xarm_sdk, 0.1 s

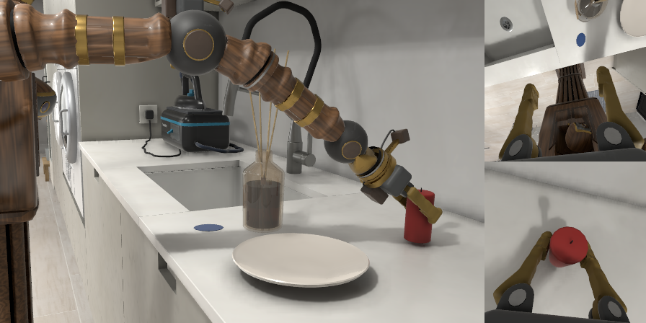R 777 -354 65, 78 -8 -62, -10 -99 0, 44. L 428 -47 324, 0 0 -100, 0 -100 0, 100. Camera 124 -994 303, 41 90 -18, 91 -41 1
right.set_servo_cartesian([777.3, -353.5, 65.0, -179.8, -51.9, -6.0])
right.set_gripper_position(378)
left.set_servo_cartesian([428.2, -46.8, 324.2, -179.8, 0.1, 0.0])
left.set_gripper_position(850)

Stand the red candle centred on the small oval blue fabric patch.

right.set_servo_cartesian([778.1, -353.7, 97.0, -179.7, -51.8, -6.1])
right.set_gripper_position(296)
left.set_servo_cartesian([427.8, -46.6, 324.4, -179.9, 0.0, 0.0])
